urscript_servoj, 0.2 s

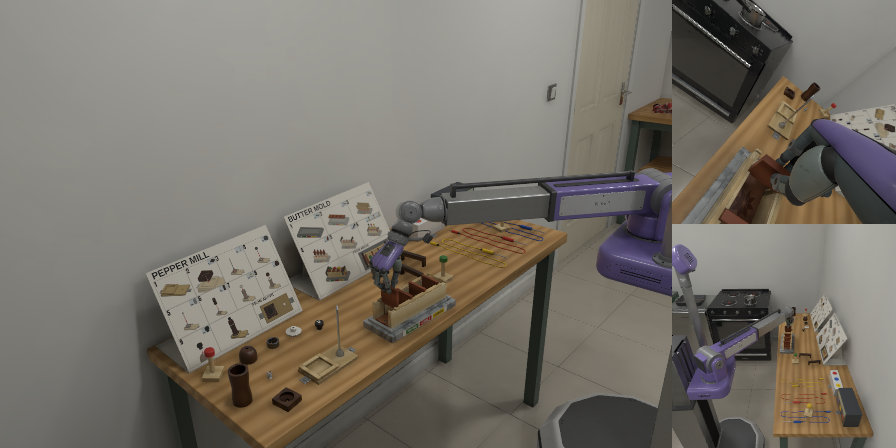R joints -48 91 284 21 -64 -39, 558 672 1002, -2 -5 -100, 13 99 -5, 5, tips 15 37 123, 21 56 121, 3 57 123, -8 31 78, -18 32 71. Torso joints 699. Base. Camera -353 1833 1865, 63 -66 -40, -74 -67 -5
servoj([-0.8378, 1.5846, 0.284, 0.3703, -1.1097, -0.6803])
rq_move(241)
set_thumb([0.015, 0.037, 0.123])
set_index([0.021, 0.056, 0.121])
set_middle([0.003, 0.057, 0.123])
set_ring([-0.008, 0.031, 0.078])
set_little([-0.018, 0.032, 0.071])
set_torso([0.699])
set_base([0.000, 0.000, 0.0000])

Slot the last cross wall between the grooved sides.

servoj([-0.8375, 1.5610, 0.284, 0.3747, -1.0879, -0.6902])
rq_move(255)
set_thumb([0.016, 0.052, 0.117])
set_index([0.021, 0.048, 0.119])
set_middle([0.004, 0.052, 0.121])
set_ring([-0.008, 0.031, 0.077])
